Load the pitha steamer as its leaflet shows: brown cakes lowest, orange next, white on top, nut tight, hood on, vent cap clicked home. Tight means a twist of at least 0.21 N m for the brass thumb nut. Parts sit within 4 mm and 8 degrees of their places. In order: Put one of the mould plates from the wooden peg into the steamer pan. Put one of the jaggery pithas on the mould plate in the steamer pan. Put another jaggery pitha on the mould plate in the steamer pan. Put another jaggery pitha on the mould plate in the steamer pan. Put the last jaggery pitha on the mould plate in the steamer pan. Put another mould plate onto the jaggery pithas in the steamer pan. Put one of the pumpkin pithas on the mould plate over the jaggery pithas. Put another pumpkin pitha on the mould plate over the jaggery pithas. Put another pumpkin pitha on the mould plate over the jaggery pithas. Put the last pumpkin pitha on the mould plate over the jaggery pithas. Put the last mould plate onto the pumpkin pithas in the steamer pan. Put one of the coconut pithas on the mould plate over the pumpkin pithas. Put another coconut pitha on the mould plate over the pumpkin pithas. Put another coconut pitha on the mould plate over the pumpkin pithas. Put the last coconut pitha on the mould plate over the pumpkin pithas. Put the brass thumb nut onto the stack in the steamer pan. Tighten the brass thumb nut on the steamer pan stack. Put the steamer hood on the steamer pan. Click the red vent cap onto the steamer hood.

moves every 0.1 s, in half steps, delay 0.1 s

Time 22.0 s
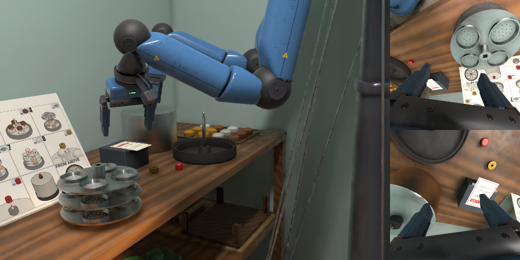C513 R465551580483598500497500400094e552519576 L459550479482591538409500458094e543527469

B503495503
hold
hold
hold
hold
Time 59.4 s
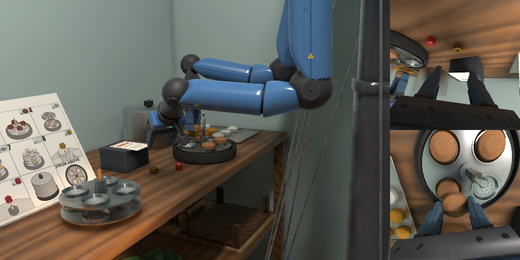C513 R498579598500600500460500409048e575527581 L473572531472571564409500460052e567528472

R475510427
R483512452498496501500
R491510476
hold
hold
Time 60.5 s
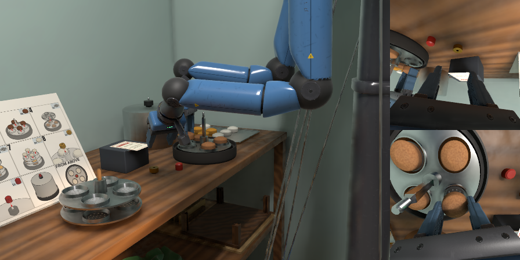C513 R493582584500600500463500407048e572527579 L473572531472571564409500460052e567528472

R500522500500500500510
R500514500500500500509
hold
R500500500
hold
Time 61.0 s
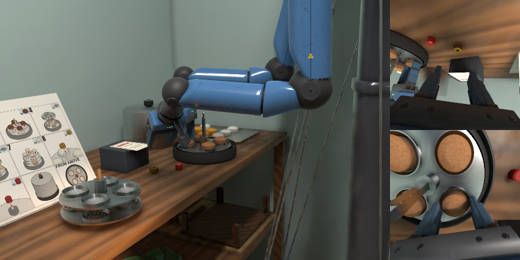C513 R492588584500600500463500407057e572527579 L473572531472571564409500460052e567528472

hold
R500500500
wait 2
R500476500 L488498476497488497500
R501452504 L475496451492476491500
R502442527 L464494429488468486500
R502442556 L457492414486462483500
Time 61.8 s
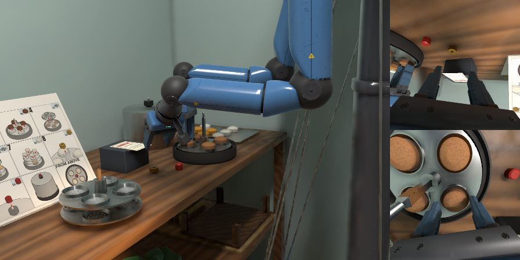C513 R492583584500600500463500407057e572527579 L470572526469574560412502452052e567528473

R502454577 L456492409486458483500
R503468588 L456494409486458483500
R504474593 L454492408485458482500
R504474593 L457492408485458482500
R503474591 L457492408485458482500
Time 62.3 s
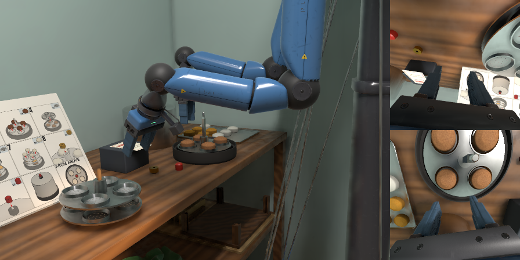C513 R493571605500600500463500407057e569526584 L458570501463585537438506422052e559529474

R503474591 L459492407485458482500
R503474591 L459492407485460482500
R504476586 L461492413486462483500
R504480567 L469492432488468486500
R503486547 L480494454491478489500
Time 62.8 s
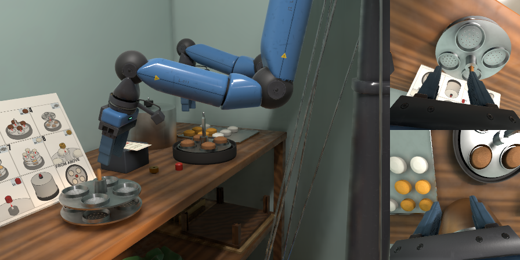C513 R494564630500600500463500407057e563523593 L447568476469594511472502404052e543527473

R501492523 L491496476
L498498491499496498500
hold
hold
L495526504498494501500
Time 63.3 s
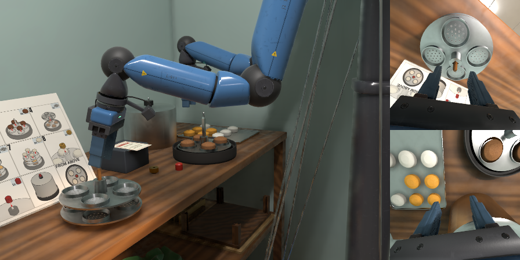C513 R495562636500600500463500407057e561522596 L444567470473596505483500401052e538526473

L491550505500486500500
L493552504500488500500
L494542499500494500500
L497538500500496500500
L497530500
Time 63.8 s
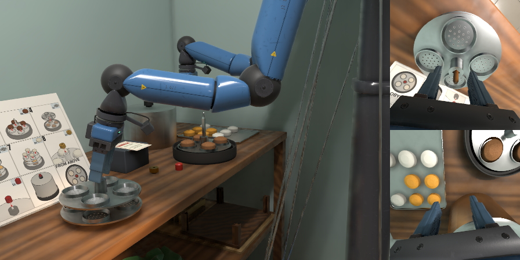C513 R495562636500600500463500407057e561522595 L442578471473596502490500400052e538526473

L500518500
R501500502
hold
L500498500500500500460
L500498500500500500460
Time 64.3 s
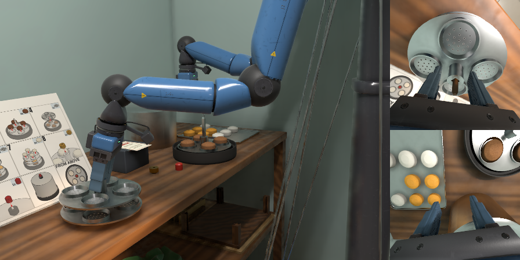C513 R495562636500600500463500407057e561522596 L442582471473596502491500400052e538526473

L500498500500500500460
L500500500
L500500500500500500463
hold
L500496500
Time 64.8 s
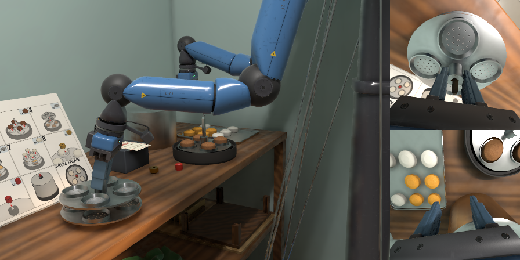C513 R495562636500600500463500407057e561522596 L442582471473596502491500400029e538526473

L500472500
L500446500
L500430500
L503424503500502500500
L510422518500506500500
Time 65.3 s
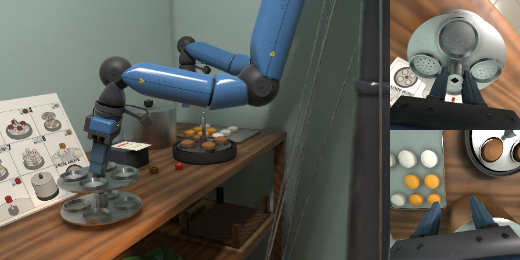C513 R495562636500600500463500407057e561522596 L442570471473596502491500400029e537525473

L519428539500512500500
L535452567500522500500
L549478590500530500500
L554488599500532500500
L554490599500532500500
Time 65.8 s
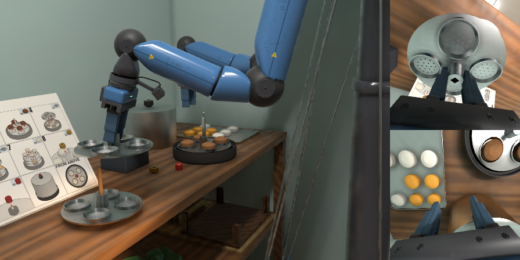C513 R495562636500600500463500407057e561522596 L451557487473596507473499404029e540526476

L554490599502534499500
L554490599503534500500
L554492599502534499500
L554492599500534500500
L555490600500532500500
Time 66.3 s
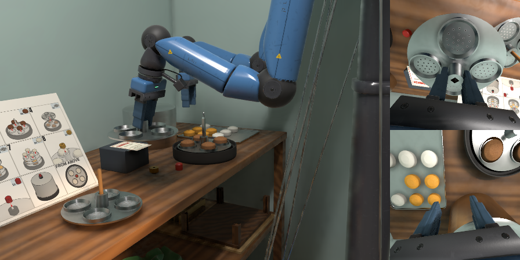C513 R495562636500600500463500407057e561522596 L465555514477596514444499417029e548528478

L555492600502532499500
L554494599502534499500
L555496600502534499500
L555496600502534499500
L555496600501534502500
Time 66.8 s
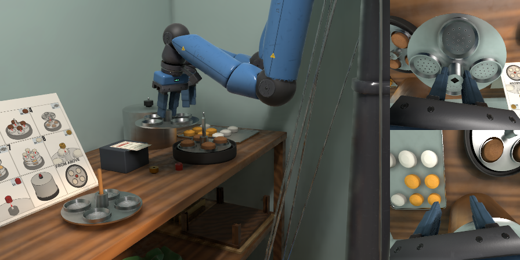C513 R495562636500600500463500407057e561522596 L482553544484596521420500441029e548527484

L554496599501534502500
L555496600502532499500
L555496600502532499500
L555496600502534499500
L554496599502534499500
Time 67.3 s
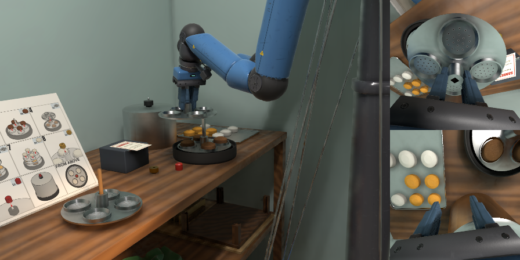C513 R495562636500600500463500407057e561522596 L496553568490596525406499465029e546526492

L551498593500532500500
L543498576501526502500
L529496554503518500500
L516496528
L504498507500502500500
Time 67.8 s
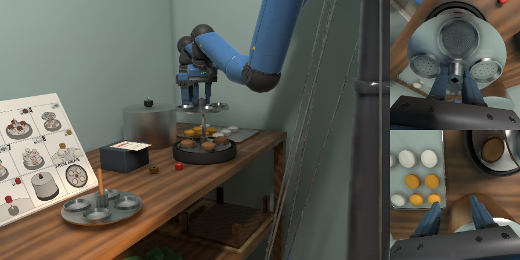C513 R495562636500600500463500407057e561522596 L507552588496596527401500488029e544522504

hold
hold
L502510499
L502520499
L502522499
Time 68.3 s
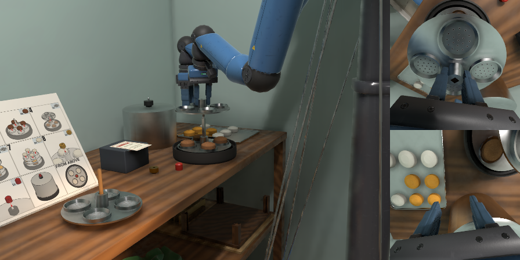C513 R495562636500600500463500407057e561522596 L507554588496596527401500488029e544522505

L500516500
L500508500
hold
hold
L500510500
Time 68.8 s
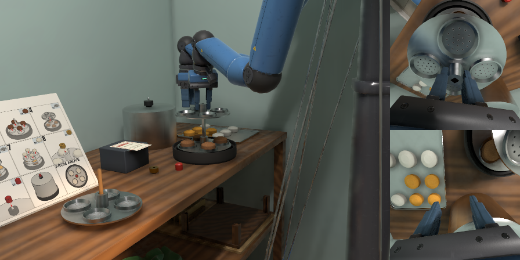C513 R495562636500600500463500407057e561522596 L507557588496596527401500488029e545522504

L500522500
L499526498
L500528500
L497536500
L497544500
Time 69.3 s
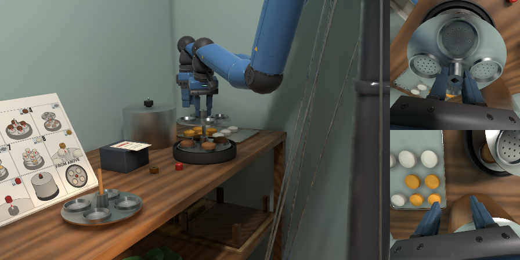C513 R495562636500600500463500407057e561522596 L507564588497596527401500488029e545523503

L497548500
L497548500
L497538500
L497526500498500501523
L497514500
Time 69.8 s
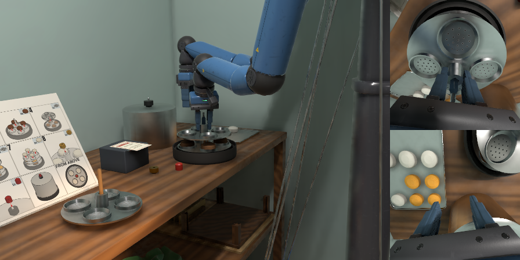C513 R495562636500600500463500407057e561522596 L507576588497596527401500488029e546523501

L497506500
hold
hold
L500500500
hold
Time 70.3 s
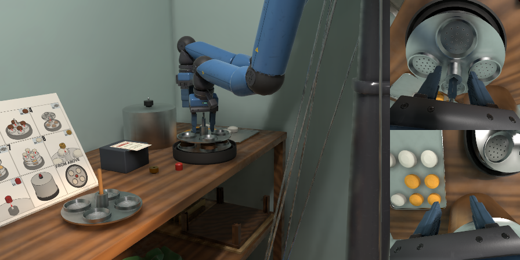C513 R495562636500600500463500407057e561522596 L507577588496596527401499488052e546523501

hold
hold
R500518518500504500500 L502476496
R496540539500508500500 L502452493
R496556558500512500500 L501440494
R495564569500514500500 L498440488500498500500
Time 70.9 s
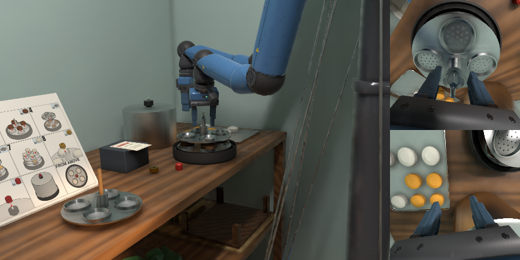C513 R494568642500600500459500409057e560521597 L507570587496596527401499488052e546523501

R495568572500514500500 L486450467502496499500
R495566569501514502500 L471468443503492500500
R497550552501512502500 L458492425506490501500
R498534535501508502500 L452512418507488502500
R497516518 L451522416507486502500
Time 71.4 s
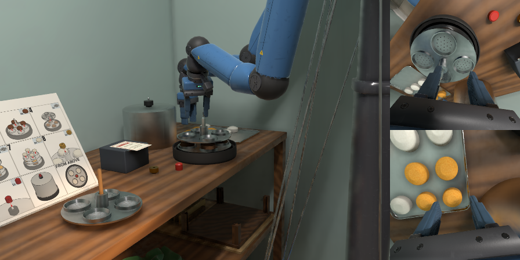C513 R493585659500600499449500414057e554515608 L500562574494595530402499482052e547525494

L452524415507488502500
L452522415507488502500
L451522416505486503500
R501500502 L451522416505486503500
L452522418505488503500
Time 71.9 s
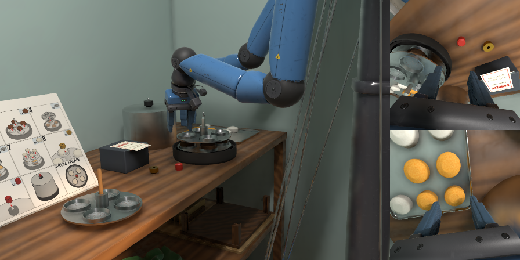C513 R493586661500600500448500415057e553514610 L486568550488593535405499470052e553528480

L450522419505488503500
L456522422506488501500
L464516439504490502500
L475510458501492502500
L488506479
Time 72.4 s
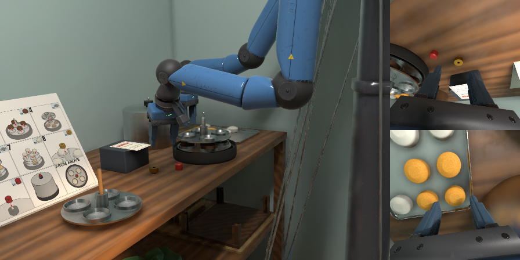C513 R493586661500600500448500415057e553514610 L475573531483591539408500460052e557528476

hold
L500500500
hold
R502504499
R500524497
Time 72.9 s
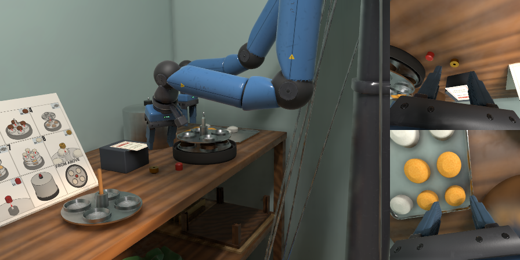C513 R493586661500600500448500415057e553514610 L474574529483591538409500459052e557528476

R499546498500502500500
R500548500
R500538500
R500522500
hold
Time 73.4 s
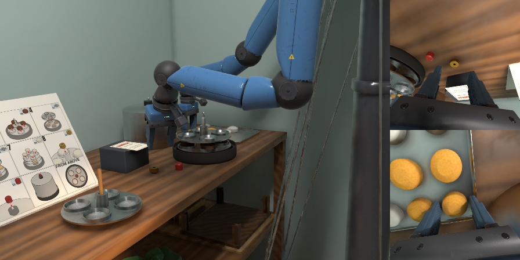C513 R493597660500600500447500415057e551512612 L474574529483591538409500459052e557528476

hold
R502498499500500500484
hold
hold
hold
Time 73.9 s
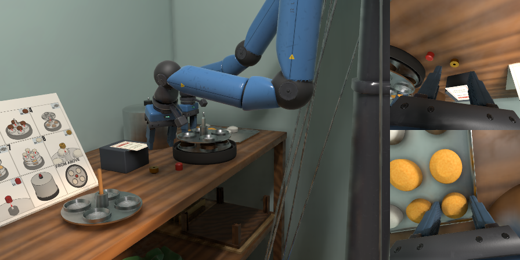C513 R493597660500600500447500415057e551512612 L474574529483591538409500459052e557528476

hold
hold
hold
hold
hold
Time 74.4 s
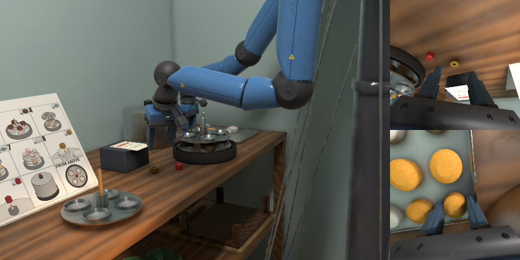C513 R493597660500600500447500415043e551512612 L474574529483591538409500459052e557528476

hold
R500494500
R500486500
R500478500
R500470500
R502460496
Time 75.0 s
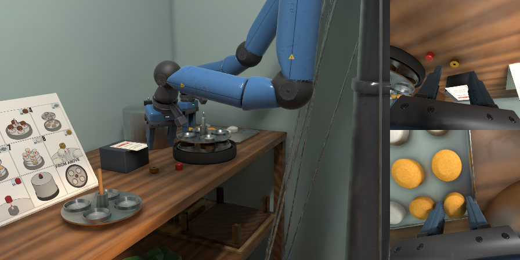C513 R493593661500600500447500415042e552513611 L474574529483591538409500459052e557528476

R501454489
R498456470
R499460449
R501468429
R500476416
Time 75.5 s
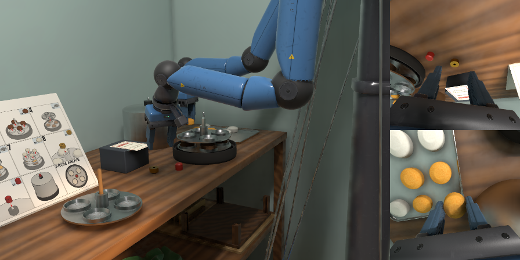C513 R493582652500600500447500415042e556517605 L474574529483591538409500459052e557528476

R501478408
R500476403
R500478401
R500480401
R500482401
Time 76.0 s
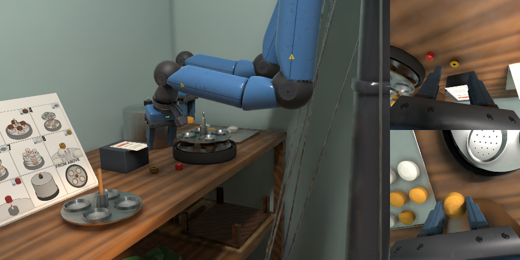C513 R493576626500600500447500415042e564523592 L474574529483591538409500459052e557528476

R500484401
R499488399
R501492398
R500494401
R500498406
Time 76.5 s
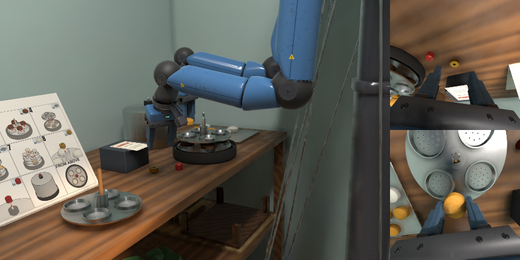C513 R493572598500600500447500415042e570526583 L474574529483591538409500459052e557528476

R500502425
R500502448
R499500474
R499500493
hold
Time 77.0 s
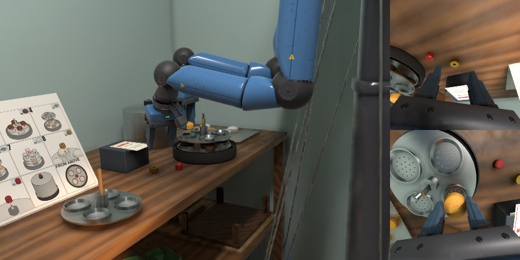C513 R493572583500600500447500415042e572526579 L474574529483591538409500459052e557528476

hold
R498512501
R498526501
R501528502
R503522500502498499514
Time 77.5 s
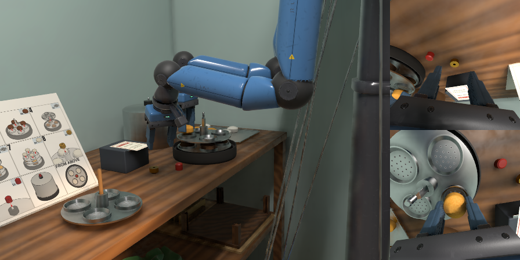C513 R492576584500600500447500415042e572526579 L474574529483591538409500459052e557528476

R500514500
R499506498
hold
hold
hold
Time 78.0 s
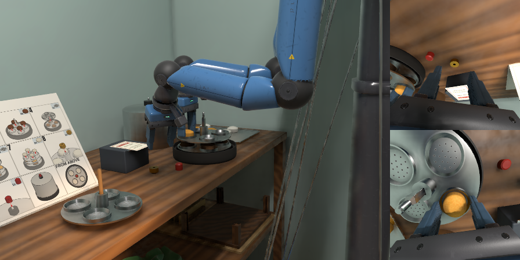C513 R493579584501600500448501415056e572526579 L474574529483591538409500459052e557528476

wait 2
R501474502
R502450509
R504456539
R507476570
R508496590
